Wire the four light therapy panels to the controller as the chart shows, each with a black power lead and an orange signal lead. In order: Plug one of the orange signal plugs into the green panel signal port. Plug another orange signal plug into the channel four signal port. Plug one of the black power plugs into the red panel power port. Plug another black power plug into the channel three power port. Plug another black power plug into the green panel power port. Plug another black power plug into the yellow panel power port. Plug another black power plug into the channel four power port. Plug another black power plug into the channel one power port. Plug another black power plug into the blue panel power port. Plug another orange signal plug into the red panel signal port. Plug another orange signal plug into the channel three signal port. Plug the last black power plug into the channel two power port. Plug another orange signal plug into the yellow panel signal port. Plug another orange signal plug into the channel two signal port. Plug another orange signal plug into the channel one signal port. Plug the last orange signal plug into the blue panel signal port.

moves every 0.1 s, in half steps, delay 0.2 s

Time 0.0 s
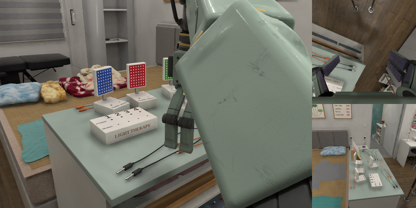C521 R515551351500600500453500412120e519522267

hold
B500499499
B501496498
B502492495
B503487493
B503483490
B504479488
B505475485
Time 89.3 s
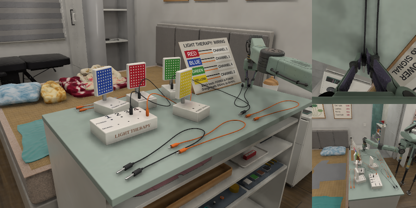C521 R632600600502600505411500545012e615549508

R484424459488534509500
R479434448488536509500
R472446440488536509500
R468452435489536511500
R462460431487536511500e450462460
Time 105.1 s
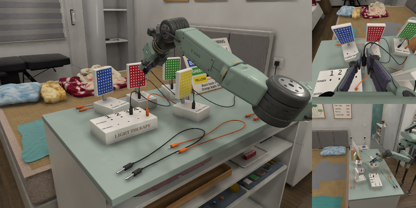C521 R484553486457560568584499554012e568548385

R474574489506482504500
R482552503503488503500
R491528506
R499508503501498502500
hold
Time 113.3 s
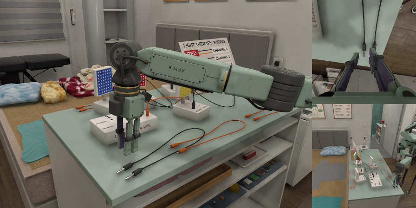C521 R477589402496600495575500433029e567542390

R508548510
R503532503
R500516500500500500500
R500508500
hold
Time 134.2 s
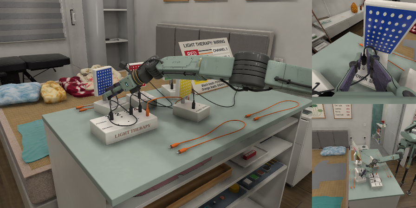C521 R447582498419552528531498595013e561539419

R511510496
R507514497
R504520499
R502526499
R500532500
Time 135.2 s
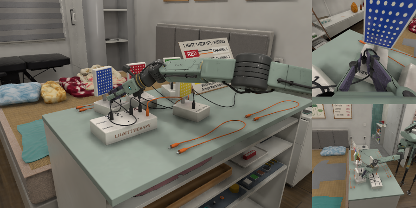C521 R450585497418551528531498595013e561539416

R498546501
hold
R500522500
hold
hold
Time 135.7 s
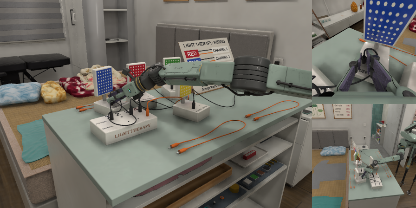C521 R450588498419551528531498595013e561541416

R500512500
R502502499499500496513
hold
R500498500
hold
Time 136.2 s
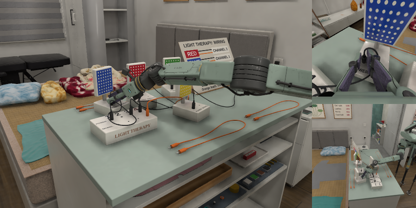C521 R450589497420553528531498595017e561541416

R503496501
R519488495
R535474486e512462470
R549452478499506496500e521444455
R549438472496512491500e523454444
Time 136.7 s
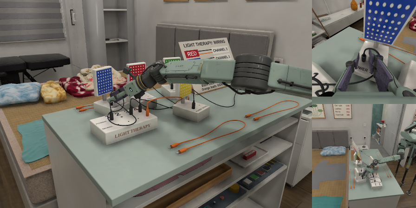C521 R453587497420553527531498595026e561539415

R520432464493520488500e516482448
R489432455492528484500e508500465
R481444445491532482500
R490454435491534482500
R507466431489534483500
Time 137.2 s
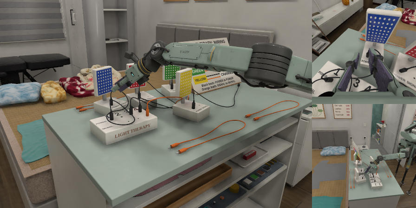C521 R458571487431562536546499589026e566531403

R522476431488534485500
R533488437488534485500
R539494440486534486500
R542498443484534487500
R544500448485534489500
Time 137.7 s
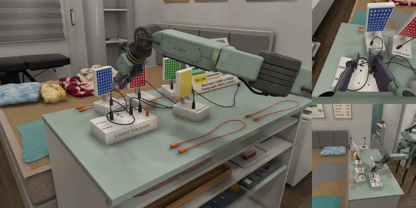C521 R463563470454575547571499571026e567534395

R546504452483536490500
R543508457483536490500
R544510459483534490500
R542512460482534492500
R541512462483534494500
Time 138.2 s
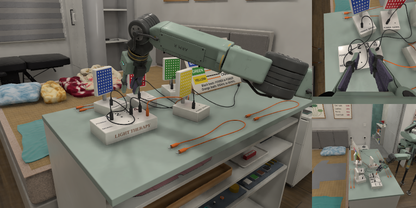C521 R474563457476585548589500545026e568534392

R542512464481536495500
R541512467481536497500
R539514467481534497500
R538516470482534498500
R537516473482534498500
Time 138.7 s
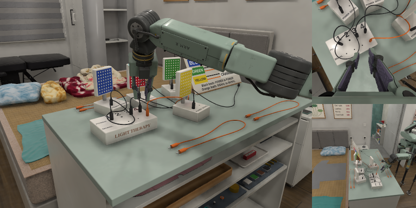C521 R486566448494592539599501514026e569534390

R537516473483534500500
R537516473483534500500
R535516475484536502500
R532518477484534502500
R534520478484536504500
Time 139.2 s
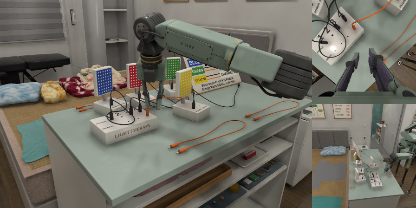C521 R496570441504597524598501482026e571533386

R532520479485534506500
R531520479485534506500
R529522482485536506500
R528524485488536507500
R528526483488536509500
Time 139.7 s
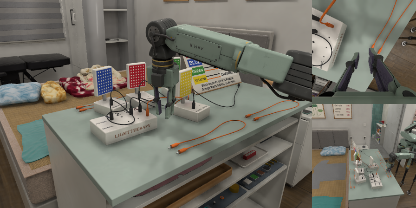C521 R504576435504600509588501452026e575532380

R525528486488534509500
R522530489488534509500
R514528492490528508500
R509520494494520507500
R503510497
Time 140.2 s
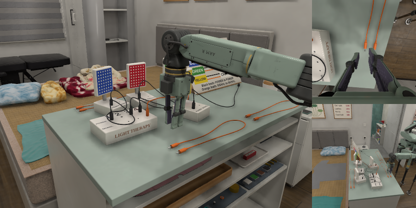C521 R511583432496600497567501426026e579532373

hold
R501500502500500500500
R501500502
R500504500
R507526506
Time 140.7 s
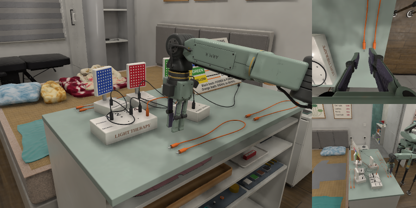C521 R512585431494600496563501422026e580533372

R516552513501498497500
R519566514
R516564513501498497500
R511550506
R503530503
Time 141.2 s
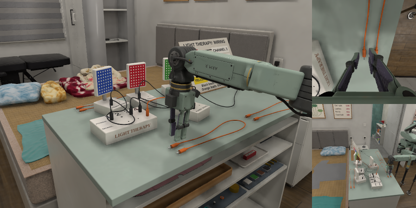C521 R515596434495600496563500423026e580537371

R500516500
R500510500
hold
hold
R500502500502500499475
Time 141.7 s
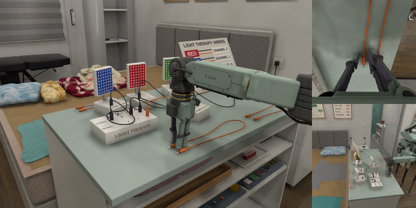C521 R515602434496600496564500423026e579541370

hold
R500502500500500500500
hold
hold
hold
hold
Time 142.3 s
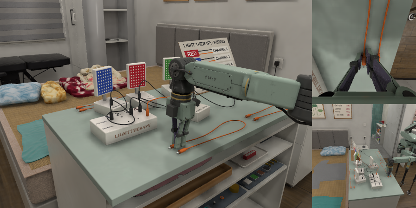C521 R516603434496600497564500423011e579541370

hold
hold
hold
R499478503
R500452506502498499500
R500426515508492493500
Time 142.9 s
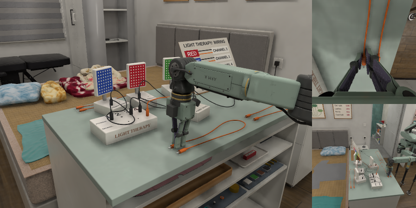C521 R516603434496600497564500423010e579541370

R498412527513486484500
R497408542517484478500
R496410555521482477500
R491422570522480479500
R489436582522478479500
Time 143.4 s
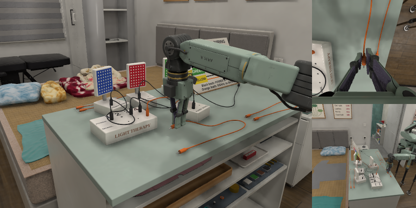C521 R515583440506600506570500429010e577535375

R487448591522478480500
R482456597525478482500
R479466599526478483500
R477476604524476484500
R475486605525476486500
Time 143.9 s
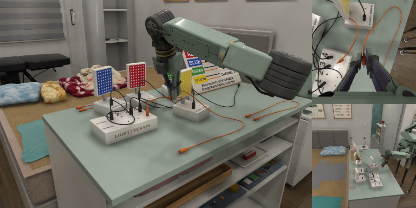C521 R512566462521593529582499443010e568534392

R473492605525474488500
R469500602526474490500
R467504601525474492500
R463510603525472492500
R462516601526472494500e492528533
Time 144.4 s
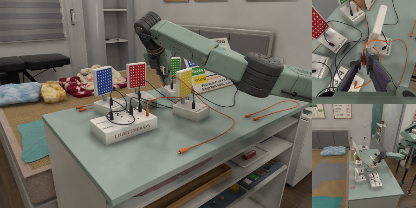C521 R505563489524581553593498462010e562539408

R458524596526472496500
R455530593526470496500
R454540589526470496500
R458544579523472499500
R470544559520476501500
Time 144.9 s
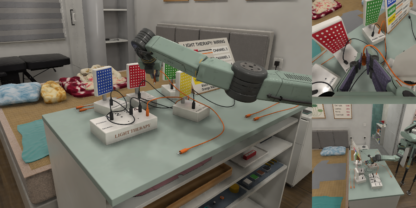C521 R494567515513565575599497486010e559547420

R481538540513482501500
R491522516507490502500
hold
hold
R500500500
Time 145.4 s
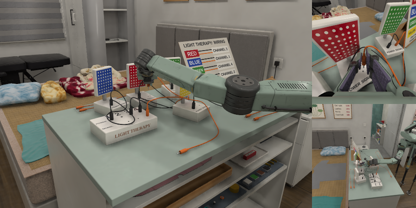C521 R487577529499553585600497503010e559557423

R500504500
R498524501
R497542499
R497540499
R499526498
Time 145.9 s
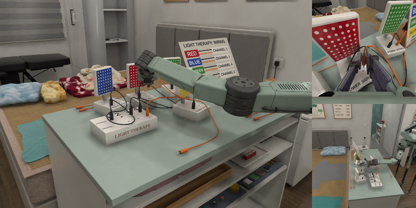C521 R487579529499553585600498503010e559559422

R502514499
R500512500
R499510498
R499508496
R498506490
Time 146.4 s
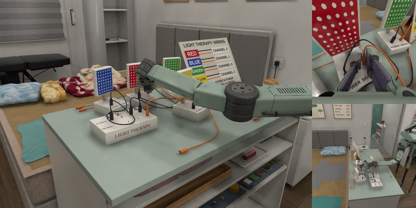C521 R487586529499553585600498503010e559562422

R498504484
R496504480
R496506480
R497508482
R498510484
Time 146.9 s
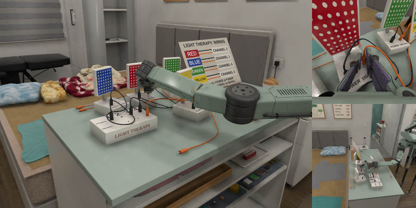C521 R487585528499552586600498503011e559563420

R497510486
R497510493
R498510494
R499516496
R497520497
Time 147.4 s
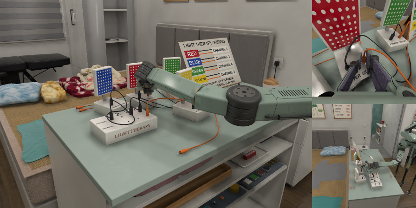C521 R487586525499552585600497503011e559564418

R497524497
R497528497
R499530496
R498530501
R500528504
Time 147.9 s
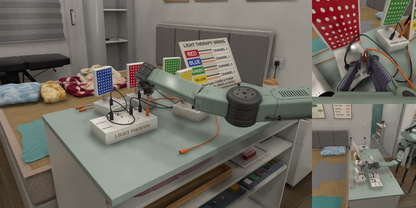C521 R487587525499551586600498503011e559565418

hold
hold
R498510501
R498502501496500500513
hold
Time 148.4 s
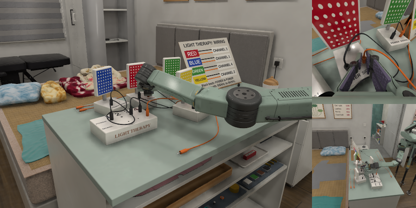C521 R487588525498552585600498503011e559565418

R500500500
hold
R500496496
R499486481
R499472460
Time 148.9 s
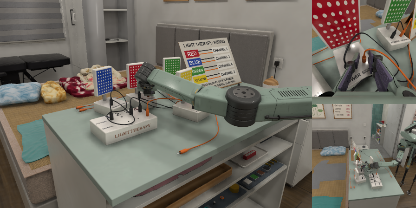C521 R487588525498553585600498503024e559564418

R502452435496506500500
R508436422489514500503
R519428422484522502500
R530428424477528503500
R542444421474530504500
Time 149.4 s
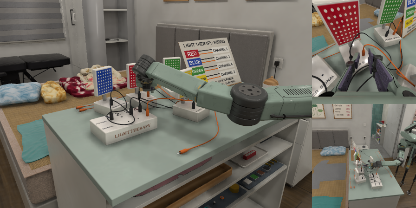C521 R488579513502556583600498499025e560559411

R552456413474532504500
R551474407474530504500
R548484404472530507500e516456464
R546494398471530509500
R543498397472530511500
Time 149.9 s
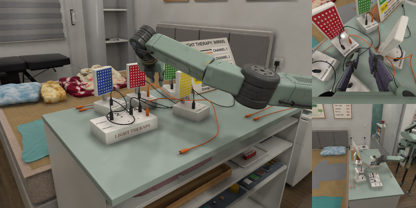C521 R499565491518573566597499475027e562545405

R537504397473530513500
R534508401473530513500
R531512399473528513500
R528516401474528515500
R525520400473526519500
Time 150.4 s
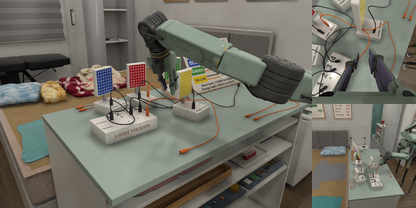C521 R510565464522589540587500451027e568536391

R521524401475526518500
R519530402476526520500e541484441
R516536410477526522500
R512548416477524524500
R508558428479522523500
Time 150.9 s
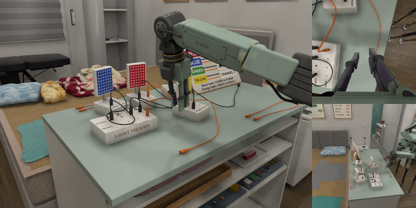C521 R516571438513598514573500432027e578533376

R504554455483518517500
R503544480490514513500
R500526494494506507500
hold
R501500502500500500500
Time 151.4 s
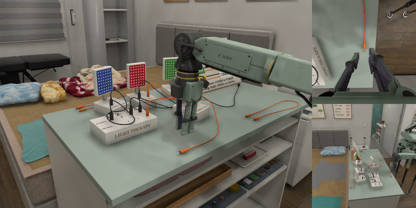C521 R518584423495600497559500419027e587534364

hold
R503504501
R509526505
R518554512501500497500
R520568513
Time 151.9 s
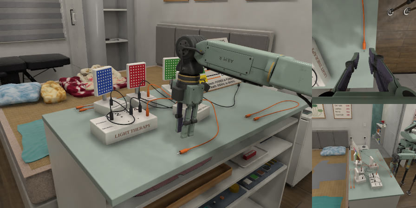C521 R518585422494600496559500419027e587535363

R517566510
R510546505502500499500
R504528500
R500516500
R500510500
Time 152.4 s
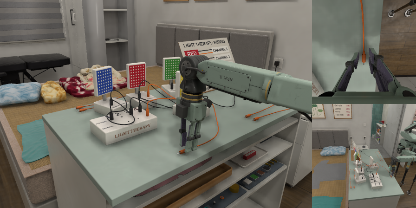C521 R522600425496600497558500419027e587541361

hold
hold
R500500500500500500473
hold
hold
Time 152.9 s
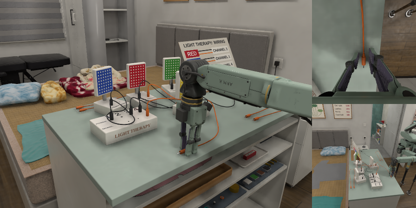C521 R523602425496600497559500419027e587543361

hold
hold
hold
hold
hold
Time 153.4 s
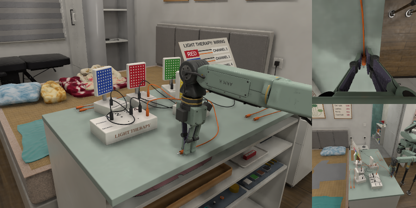C521 R523602425496600497559500419011e587543361

hold
hold
R500478500501498497500
R501454502504496494500
R500434504509490490500
R500426506511484485500
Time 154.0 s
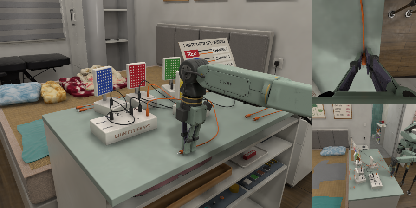C521 R523601425496600498559500419011e587542361

R499426509516480481500
R499432513517478478500
R497436514519476477500
R496436517520476479500
R495436519521476483500
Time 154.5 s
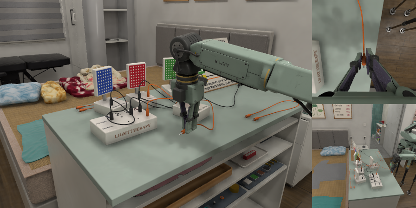C521 R523582427510599510570500429011e585537364

R492438523521476483500
R485440527523474482500
R480442531522474485500
R474446538523472487500
R469450540523472489500
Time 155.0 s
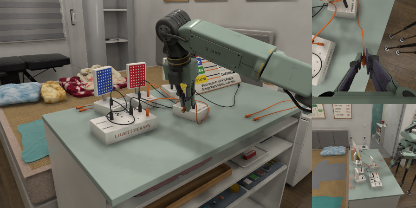C521 R520565433522592533585499447011e582535369

R459460544524472490500
R453468544523472493500
R446478547521470494500
R439488548522468496500e484508519
R435502543520468496500
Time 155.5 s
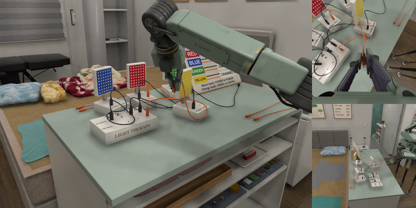C521 R511553443519580556595499470011e577536375

R432514540521468498500
R433530533519468499500
R435542530520466501500
R443552525518464502500
R451562522516464502500
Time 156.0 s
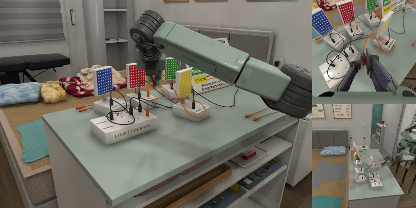C521 R494554454503568574600498497011e572541380

R460570524514464503500
R469572525513466506500
R481558523510472505500
R490540517508480503500
R495520510
